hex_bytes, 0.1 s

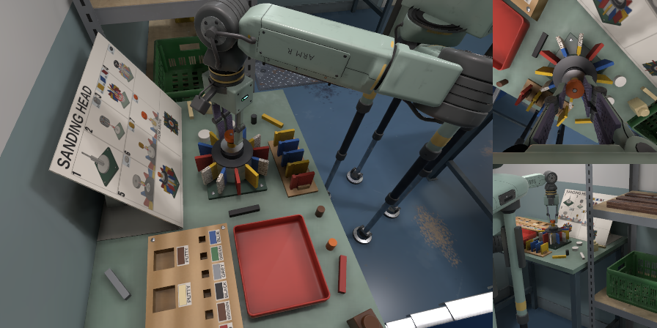R -34 441 426, 0 100 0, -75 0 66, 29. Base. Camera 1392, 0 79 61, 100 0 0

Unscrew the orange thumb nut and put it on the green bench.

8008017F27FA7FA52BD57800800800
